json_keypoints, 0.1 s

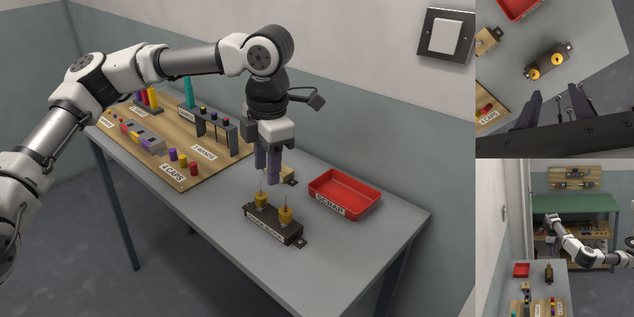R 694 -148 169, -2 0 -100, -35 -94 0, 44. Base. Camera 314 -517 566, 53 63 -57, 74 -67 -5
{"arm": {"points": [696.8, -148.4, 289.3, 705.8, -117.9, 169.2, 683.2, -178.2, 169.4]}, "base": [0.0, 0.0, 0.000]}

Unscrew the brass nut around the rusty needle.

{"arm": {"points": [705.7, -155.3, 286.3, 718.6, -126.9, 166.0, 690.3, -184.7, 166.6]}, "base": [0.1, 0.0, 0.000]}
